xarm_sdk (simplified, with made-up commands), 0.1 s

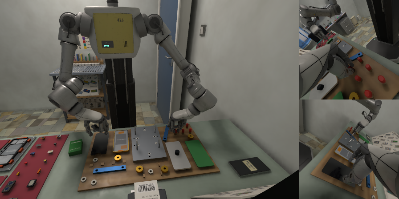R 492 -95 80, 0 2 -100, 6 100 2, 33, tips 13 16 134, 16 85 136, 6 47 80, -11 43 71. L 477 304 40, -2 -6 -100, 26 96 -6, 4, tips 17 -40 134, 26 -59 135, 6 -62 135, -11 -44 69. Base. Camera 1088 63 544, -88 14 -45, 15 99 1
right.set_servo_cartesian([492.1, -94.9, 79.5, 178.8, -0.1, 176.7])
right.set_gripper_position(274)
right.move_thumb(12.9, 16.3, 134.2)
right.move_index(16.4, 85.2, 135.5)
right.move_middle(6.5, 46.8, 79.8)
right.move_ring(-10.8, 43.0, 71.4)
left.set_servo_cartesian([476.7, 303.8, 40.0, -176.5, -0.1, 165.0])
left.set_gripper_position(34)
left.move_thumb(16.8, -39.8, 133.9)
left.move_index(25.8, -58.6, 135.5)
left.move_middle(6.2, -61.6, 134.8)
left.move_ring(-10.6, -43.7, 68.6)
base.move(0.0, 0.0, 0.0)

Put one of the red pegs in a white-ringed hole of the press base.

right.set_gripper_position(271)
right.move_thumb(12.8, 16.4, 134.2)
right.move_index(16.3, 84.6, 134.7)
right.move_middle(6.5, 46.7, 79.7)
right.move_ring(-10.8, 42.9, 71.4)
left.set_servo_cartesian([477.1, 303.3, 45.9, -176.5, -0.1, 165.0])
left.set_gripper_position(0)
left.move_thumb(17.7, -48.3, 131.2)
left.move_index(24.7, -53.8, 133.8)
left.move_middle(6.8, -57.7, 133.0)
left.move_ring(-10.6, -43.7, 66.3)
